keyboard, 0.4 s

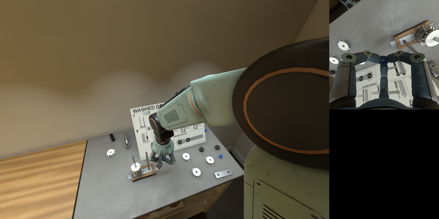R -6 553 311, 0 100 0, -79 0 62, 16, tips 0 -17 131, 14 7 131, -13 7 132. Base. Camera 1534, 0 63 78, 100 0 0

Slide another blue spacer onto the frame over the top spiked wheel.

> a61 r60 s15 e1 x15
